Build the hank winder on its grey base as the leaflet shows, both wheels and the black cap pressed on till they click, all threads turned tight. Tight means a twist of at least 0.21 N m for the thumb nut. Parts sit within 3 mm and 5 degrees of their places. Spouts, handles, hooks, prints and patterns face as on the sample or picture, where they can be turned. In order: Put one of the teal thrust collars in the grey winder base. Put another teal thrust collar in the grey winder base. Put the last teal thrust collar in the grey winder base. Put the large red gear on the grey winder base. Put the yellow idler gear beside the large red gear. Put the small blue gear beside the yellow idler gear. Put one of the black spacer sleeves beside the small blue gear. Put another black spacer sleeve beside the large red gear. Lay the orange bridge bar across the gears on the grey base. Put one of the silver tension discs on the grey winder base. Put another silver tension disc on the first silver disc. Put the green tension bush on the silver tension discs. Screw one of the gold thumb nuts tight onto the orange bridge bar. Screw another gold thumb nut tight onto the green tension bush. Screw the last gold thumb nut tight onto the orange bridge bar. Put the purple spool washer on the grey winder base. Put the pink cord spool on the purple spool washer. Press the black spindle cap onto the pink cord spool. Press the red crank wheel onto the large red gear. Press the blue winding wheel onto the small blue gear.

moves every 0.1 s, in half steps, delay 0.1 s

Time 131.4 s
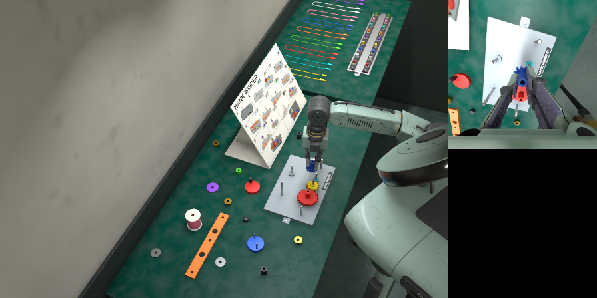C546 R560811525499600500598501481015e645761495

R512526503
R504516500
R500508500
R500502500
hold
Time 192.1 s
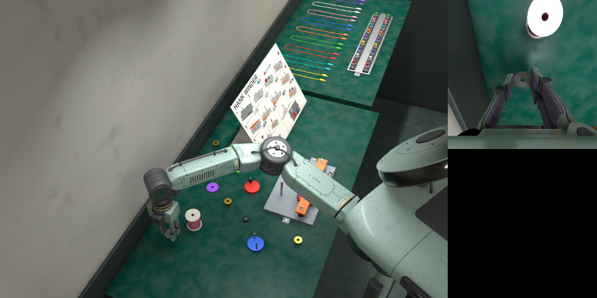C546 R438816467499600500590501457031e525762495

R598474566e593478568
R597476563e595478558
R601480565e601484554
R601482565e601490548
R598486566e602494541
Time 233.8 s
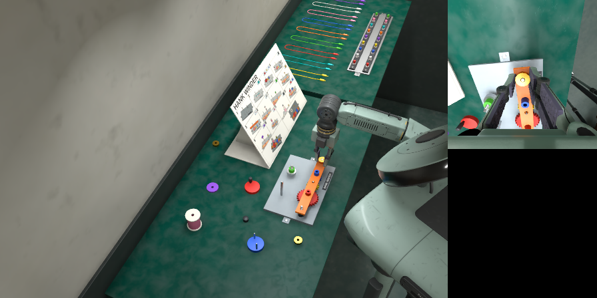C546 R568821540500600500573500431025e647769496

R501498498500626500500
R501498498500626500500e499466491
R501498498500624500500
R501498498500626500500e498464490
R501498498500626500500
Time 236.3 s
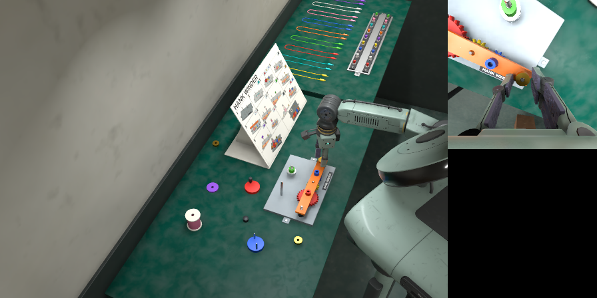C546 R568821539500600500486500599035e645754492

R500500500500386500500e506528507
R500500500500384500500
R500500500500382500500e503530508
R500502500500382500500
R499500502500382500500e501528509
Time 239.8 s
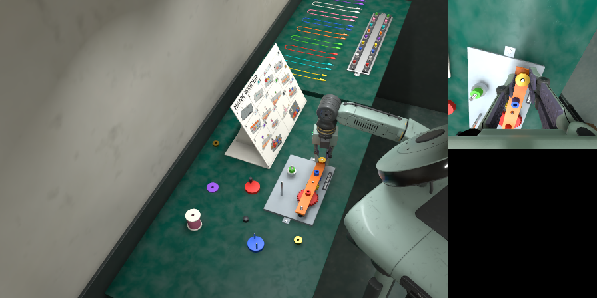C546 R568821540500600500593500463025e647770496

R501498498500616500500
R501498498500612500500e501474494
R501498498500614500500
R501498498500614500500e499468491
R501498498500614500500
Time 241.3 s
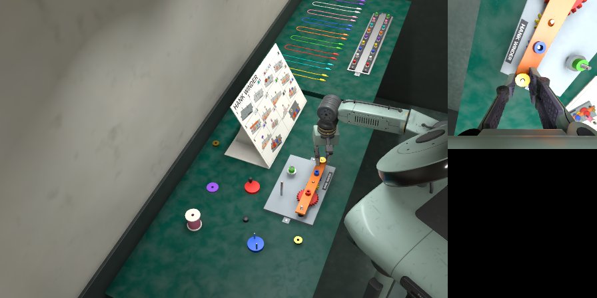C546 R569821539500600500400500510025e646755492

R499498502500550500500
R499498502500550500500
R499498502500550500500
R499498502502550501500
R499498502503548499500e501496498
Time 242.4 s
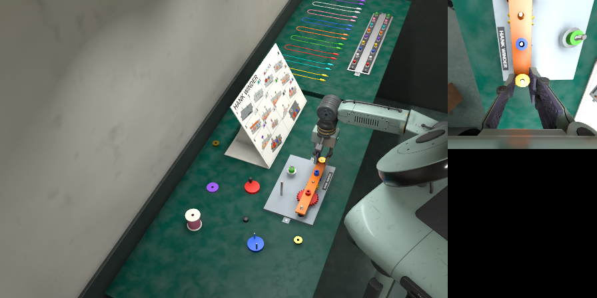C546 R568821539500600499411500545025e646755492

R502500501500518500500
R502500501500518500500
hold
hold
R502500501500502500513
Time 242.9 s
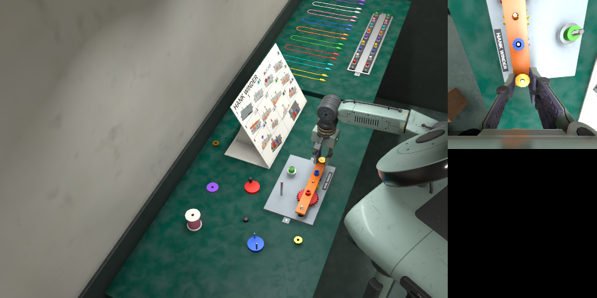C546 R568821539500600499415500552025e646755492

hold
hold
hold
R498500499
hold
hold
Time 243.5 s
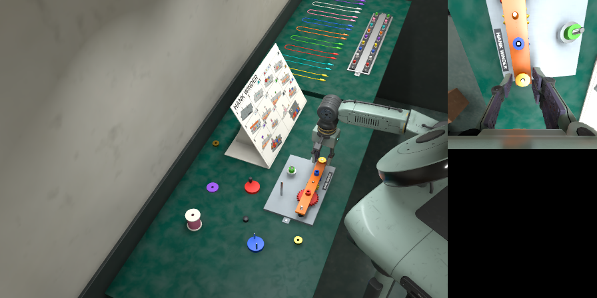C546 R568821539500600499415500553038e646755492

hold
hold
hold
R500502500
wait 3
R495484496
R489466489500498500500e499500502
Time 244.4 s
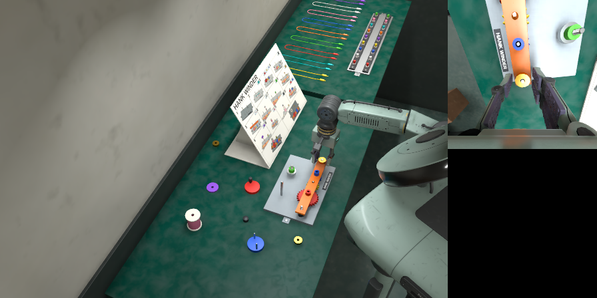C546 R568821539500600499415500553038e645755492

R472454469500488500500e496510509
R455454448500476500507e488500512
R440452431500466500500
R433450422499460497500
R431450418498458499500
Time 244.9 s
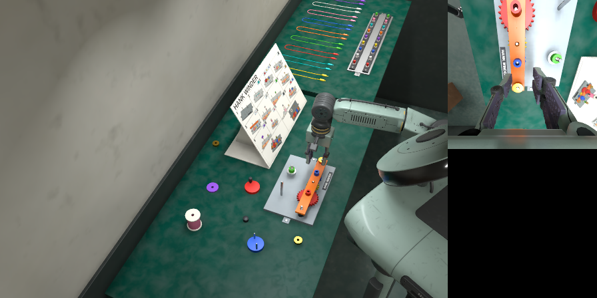C546 R558809527500600500407500537045e641753495

R430452420500458500500e456472522
R428450419500458500500e449470524
R431450418498458499500e441470525
R429450417497458501500e433492539
R430452420497458501500e423506548
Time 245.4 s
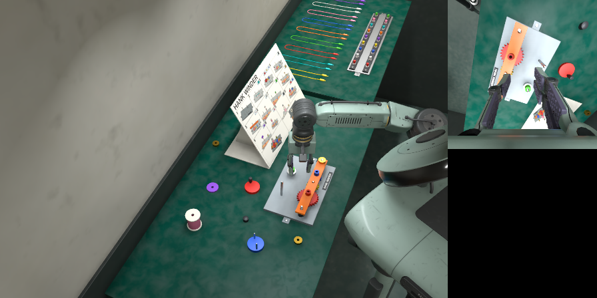C546 R540796506501600500400501499045e627746502

R430454420497458501500
R430454420500458500500
R429452417500458500500
R430452420500458500500
R430454420497458501500e388492518
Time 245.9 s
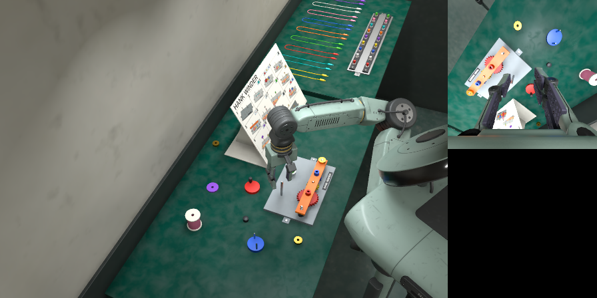C546 R521784485501600500408501462045e603741510

R430454420499460502500e384494511
R430456420499472502500e389482496
R430452420500484500500e383484489
R442460432500494500500e402488484
R453470447e430484481
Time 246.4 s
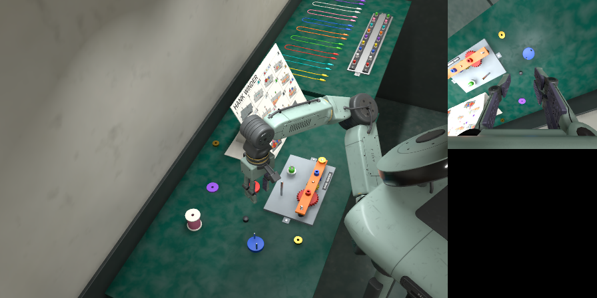C546 R503772464501600500420501439045e574738509

R473484471e467486486
Re492494494
hold
hold
hold
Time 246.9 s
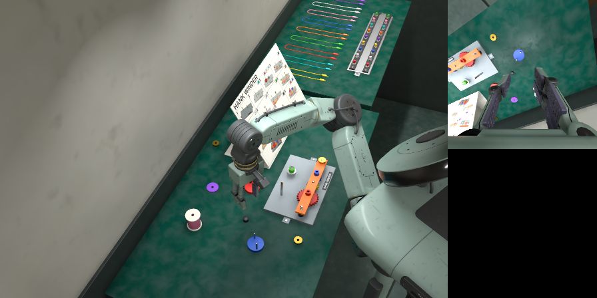C546 R498769459501600500421501439045e569736507

hold
R500500500
B501498501
B502495502
B503492503
B505489504
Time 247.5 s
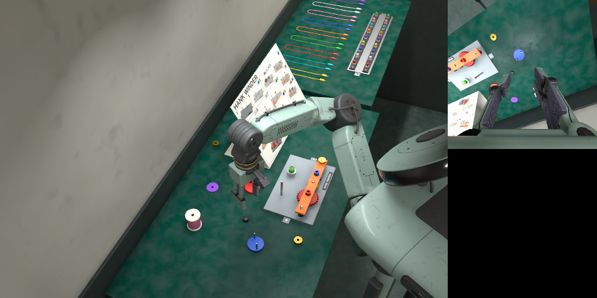C546 R499769460501600500421501439045e570736508

B506487505
B507485506
B508482506
B509480507
B510477508
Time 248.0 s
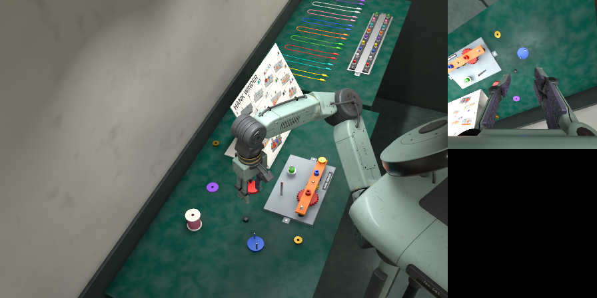C546 R502769465501600500422501437045e571736515

B511475510
B512472511
B513471511
B515468511
B516466512
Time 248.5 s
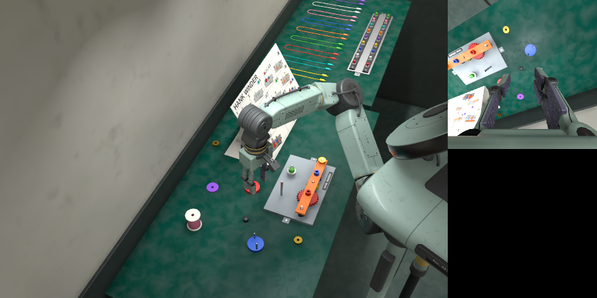C546 R507769475501600500425501434045e574736527

B516464513
B516463514
B517462515
B519460516
B519459515
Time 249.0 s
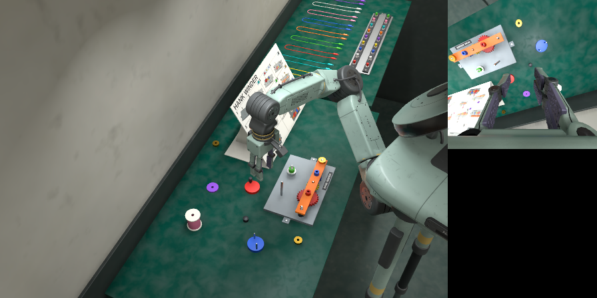C546 R512769488501600500428501431045e577736544

B519457516
B520455516
B521454517
B521455517
B521454518
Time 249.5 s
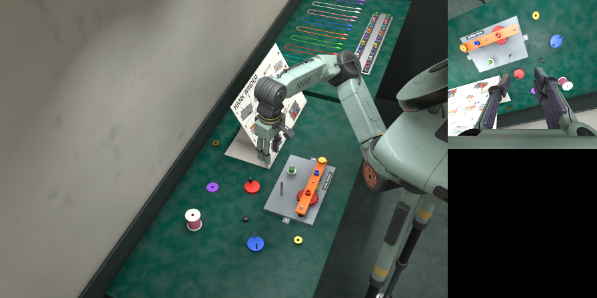C546 R518769504501600500432500426045e579736563

B522453518
B522452518
B522452518
B522452518
B522452518
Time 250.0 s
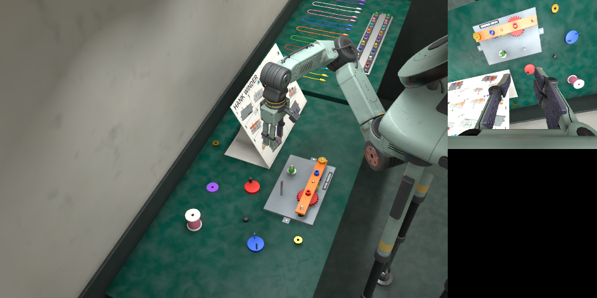C546 R523769521501600500437501422045e581736585

B522452517
B521453517
B521453518
B521455517
B521454517
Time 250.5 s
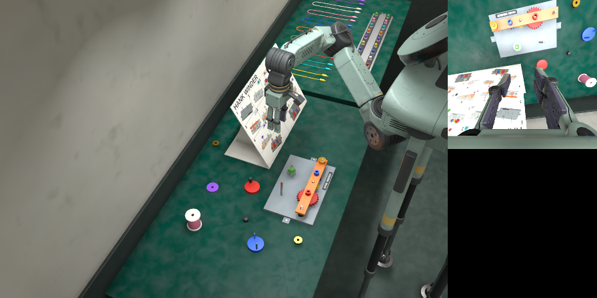C546 R527769539501600500442501418045e581736606

B520455517
B519457516
B519459516
B519459516
B519460515
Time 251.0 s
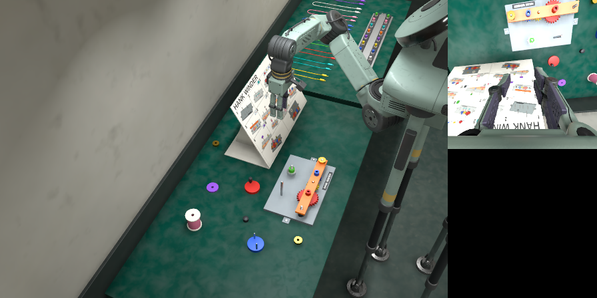C546 R530769555501600500447501415045e579736625

B517461514
B516464513
B515466513
B515468512
B514470511
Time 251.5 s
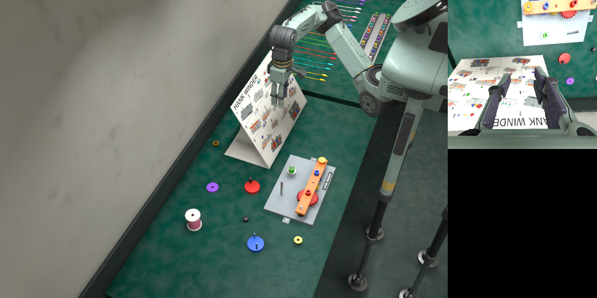C546 R531769568501600500451500413045e577736641

B513471511
B512473510
B511476509
B510478508
B508481507
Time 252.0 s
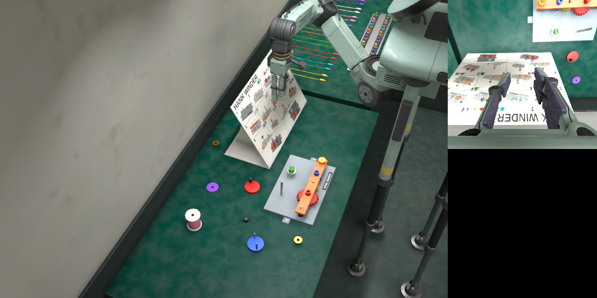C546 R532769578501600500454500411045e575736652

B507483506
B506486505
B505489504
B504492503
B503494502
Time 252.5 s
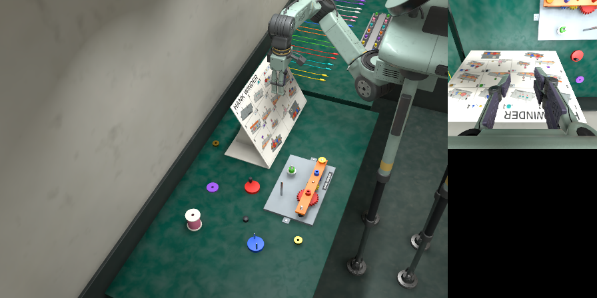C546 R532769583501600500456500410045e574736658

hold
hold
hold
R482498497
R461494499
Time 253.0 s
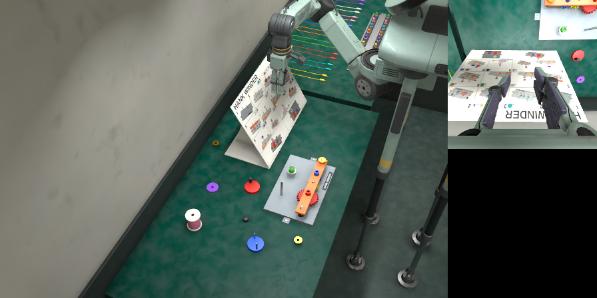C546 R531769584500600500456500410045e573736658

R437484499
R419476502
R404468505501500503500
R395468507e459490448
R389478505500498504500e457494443
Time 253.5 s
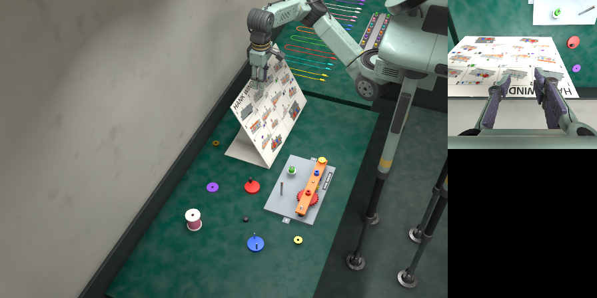C546 R510762585501600500456501410045e564735648

R387494500502498505500e452504438
R389520494e447518440
R396544488502500505500e448526448
R407568484e452536455
R422584480e460544468
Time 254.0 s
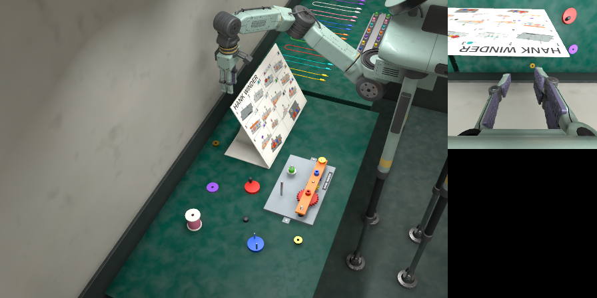C546 R482769583499600502457501410045e550740633

R437596480500500504500e467546481
R448604480e473552493
R461610484500498504500e478552501
R472610484500498504500e482550507
R484590491
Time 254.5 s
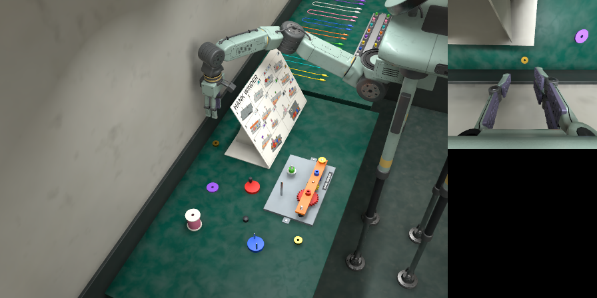C546 R470796578497600502457501410045e543753630

R495564496
R500538500
R500518500
R500508500
R500502500
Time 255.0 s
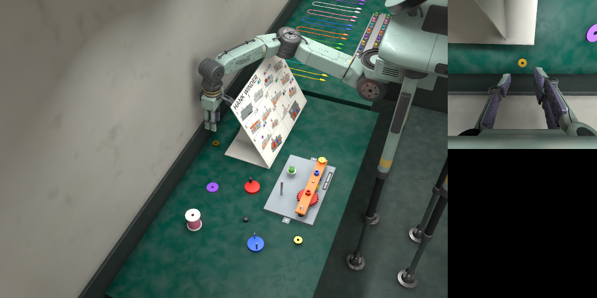C546 R469805578496600502457500410045e542758632

hold
hold
Re505484498
Re511464494
Re515452491
Re516448487
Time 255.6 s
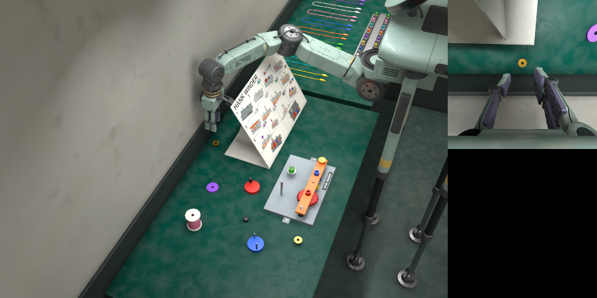C546 R469806578496600502457500410045e544752631

Re516448483
Re513462486
hold
hold
hold
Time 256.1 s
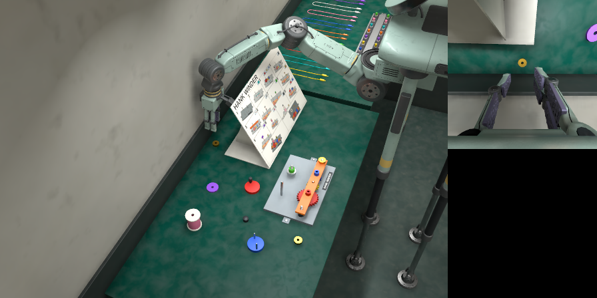C546 R469805578496600502457500410045e546744628

R500514500e497512507
R500528500e492530514
R499546502e487550521
R499558502e487552521
R500568500502500501500
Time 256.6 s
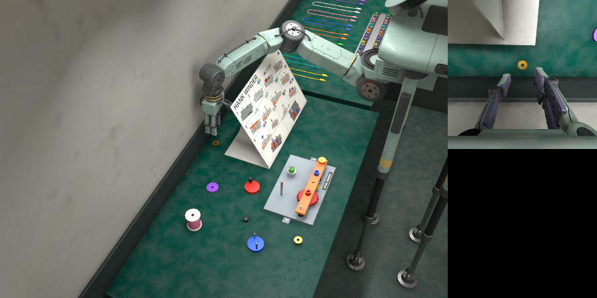C546 R469814578496600502457500410045e544753632

R500570500
R500558500
R499540502
R502520501
hold
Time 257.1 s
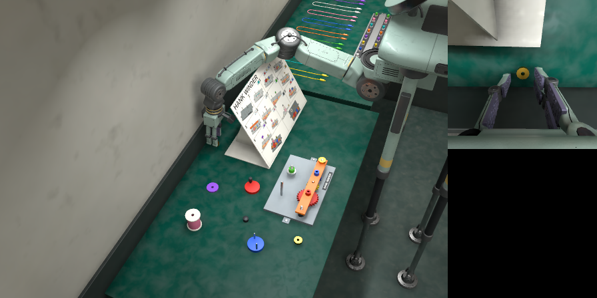C546 R469827578495600503457501410045e542759633

hold
hold
Re504482495
Re508460486
Re511446479
Re512444472
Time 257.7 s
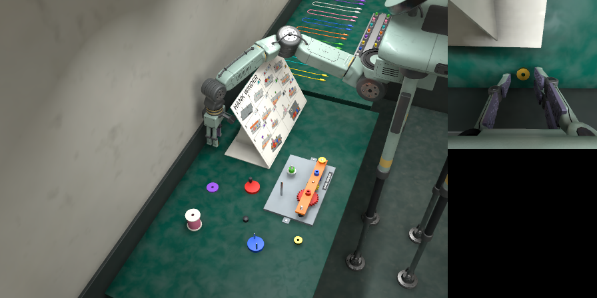C546 R469827578495600503457501410045e543753631

Re512446468
Re512452468
Re511458470
hold
hold
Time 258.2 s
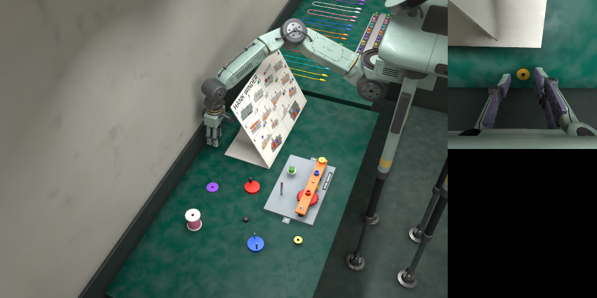C546 R469827578495600503457501410045e546742624

hold
R498518499
R499534497497500501489e489530515
R501536498e490534519
R500522500e494524515
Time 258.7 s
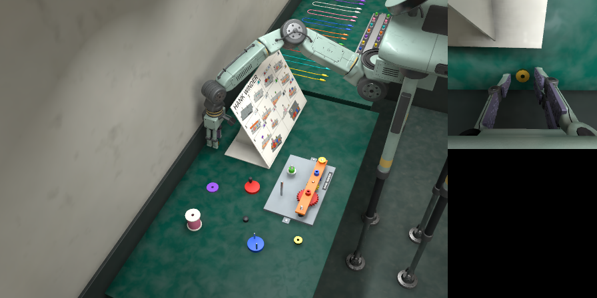C546 R469831578495600502457499410044e544746626

R500508500e495514507
R500502500
hold
R500500500500500500466
hold
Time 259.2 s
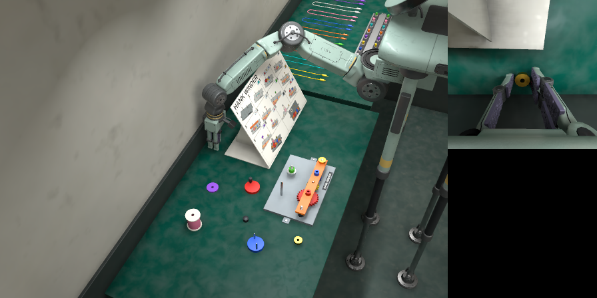C546 R469833578495600502457499410034e544748627

Re498510506
hold
hold
hold
hold
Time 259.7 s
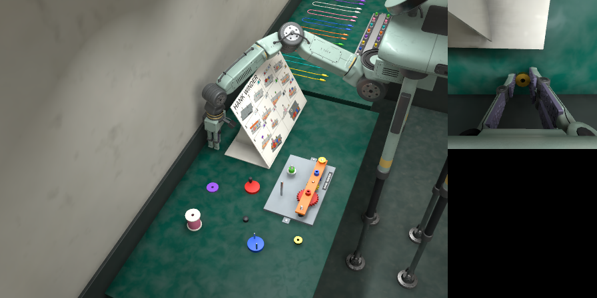C546 R469833578495600502457499410025e544749628

hold
hold
hold
R500484500e499504506
R500468496e500508511
